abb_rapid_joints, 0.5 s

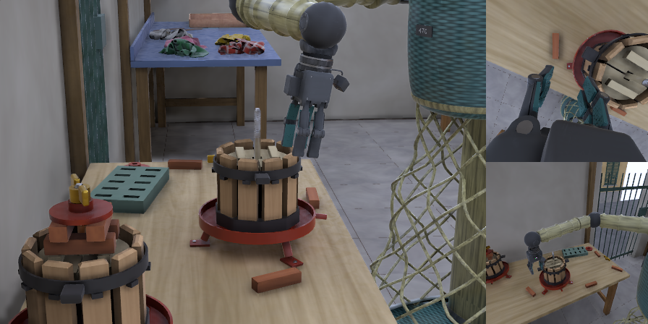R joints 86 1 90 84 -104 -90 95, 718 272 988, 16 -4 -99, -21 -98 1, 57. Torso joints 720. Base. Camera 1420 1437 1363, -42 -86 -29, -90 44 0
MoveAbsJ [85.5,0.8,89.7,84.1,-103.9,-90.5,95.5], vmax, fine, tool0;
g_MoveTo 57.4;
Set_torso [719.6];
Set_base [0.0,0.0,0.0];

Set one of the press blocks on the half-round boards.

MoveAbsJ [85.4,0.2,90.0,82.5,-103.9,-90.1,93.9], vmax, fine, tool0;
Set_torso [718.5];
